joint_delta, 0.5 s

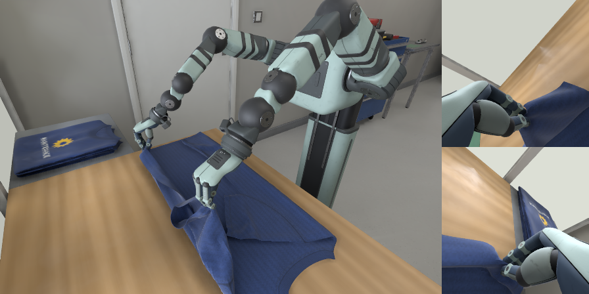R joints 109 11 34 66 45 5 4, 682 -229 58, 10 0 -100, 85 -52 9, 0, tips 12 29 105, 18 41 105, 4 41 107, -10 38 102. L joints 130 -6 -11 79 -7 -7 12, 681 222 157, 11 0 -99, -99 -10 -11, 0, tips 13 -32 105, 18 -42 105, 4 -39 106, -11 -38 102. Torso joints 684. Base. Camera 864 553 517, -47 -71 -52, -84 55 0

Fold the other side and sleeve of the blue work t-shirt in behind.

R533535499610494568528500t506535481i498482490m501487493r500501500 L588482504725484653469500t504465480i497520489m501511493
